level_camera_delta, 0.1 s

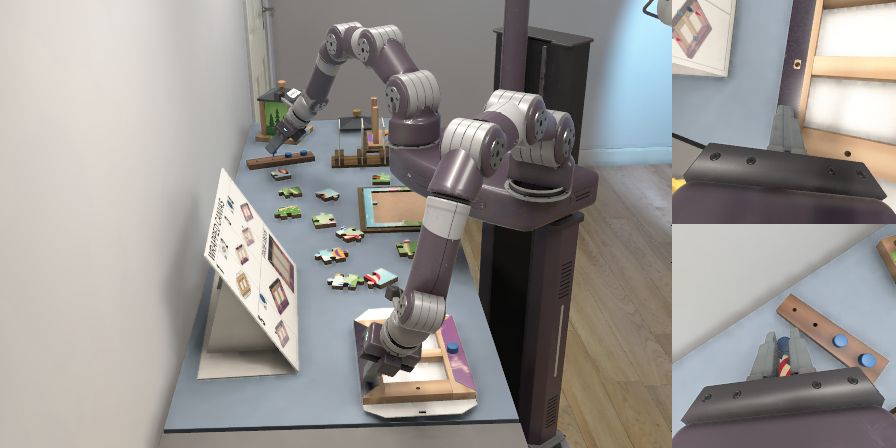R -217 809 2235, -61 74 28, 42 -1 91, 19. L 34 856 1163, -36 83 42, 92 38 3, 0. Base. Camera 1692, -1 43 90, 100 3 0

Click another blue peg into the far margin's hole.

R509491446499484501481 L501504501500500499501 B500500500
